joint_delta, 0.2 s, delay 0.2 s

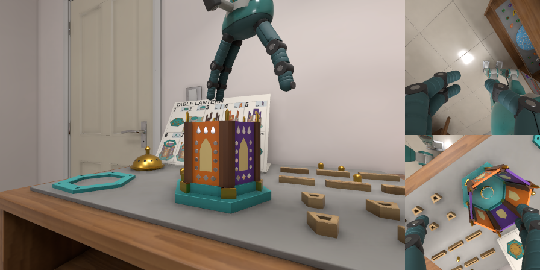R joints 141 84 -86 115 -62 96 -129, 422 -224 201, 8 -1 -100, 98 19 7, 126, tips 0 -76 145, 12 74 147, -12 74 147. L joints 155 106 -91 122 -54 110 -37, 327 323 235, 0 0 -100, 0 -100 0, 35, tips 0 27 145, 12 -25 146, -12 -25 146. Torso joints 402. Base. Head -25 0. Camera 180 -38 122, 91 -42 0, -42 -91 0

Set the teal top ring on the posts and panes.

R504414485444502482529473t500517500i500481499m500481499 L499500499500499499499501t500501500i500499500m500499500 B500500500
